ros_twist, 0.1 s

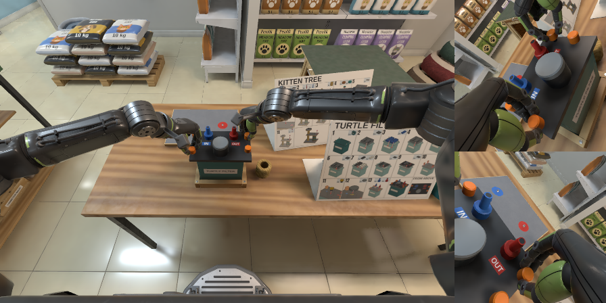R 557 -70 190, -1 0 -100, 92 38 -1, 15, tips 15 30 124, 25 59 125, 6 60 125, -10 41 59, -22 41 53. L 496 117 189, -1 -1 -100, -81 58 1, 15, tips 15 -30 124, 24 -61 125, 6 -59 125, -10 -41 61, -21 -40 55. Base. Head 0 52. Camera 100 0 682, 61 0 -79, 0 -100 0

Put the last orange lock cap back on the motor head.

right_twist: {linear: {x: 0.001, y: 0.002, z: -0.014}, angular: {x: 0.00, y: 0.00, z: 0.00}}
right_gripper: {position: 0.000}
right_thumb: {thumb_x: 0.000, thumb_y: 0.000, thumb_z: 0.000}
right_index: {index_x: 0.000, index_y: 0.000, index_z: 0.000}
right_middle: {middle_x: 0.000, middle_y: 0.000, middle_z: 0.000}
right_ring: {ring_x: 0.000, ring_y: 0.000, ring_z: 0.000}
right_little: {little_x: 0.000, little_y: 0.000, little_z: 0.000}
left_twist: {linear: {x: 0.001, y: 0.004, z: -0.013}, angular: {x: 0.00, y: 0.00, z: 0.00}}
left_gripper: {position: 0.000}
left_thumb: {thumb_x: 0.000, thumb_y: 0.000, thumb_z: 0.000}
left_index: {index_x: 0.000, index_y: 0.000, index_z: 0.000}
left_middle: {middle_x: 0.000, middle_y: 0.000, middle_z: 0.000}
left_ring: {ring_x: 0.000, ring_y: 0.000, ring_z: 0.000}
left_little: {little_x: 0.000, little_y: 0.000, little_z: 0.000}
cmd_vel: {linear: {x: 0.000, y: 0.000}, angular: {z: 0.00}}
head: {pan: 0.00, tilt: 0.00}
